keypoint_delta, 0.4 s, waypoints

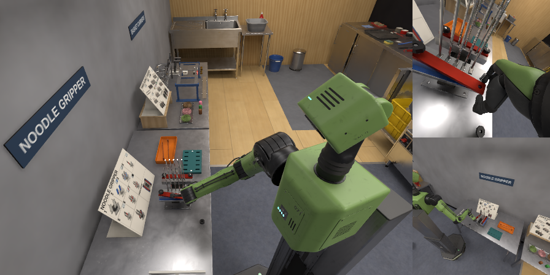R -110 1071 732, -9 100 2, 18 0 98, 20, tips 17 22 107, 17 72 107, 7 43 74, -10 41 66. Base. Camera 1973, -1 65 76, 100 2 0

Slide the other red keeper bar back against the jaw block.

R500501500502499509499499492t500505499i500493500m500500500r500500500 B500500500
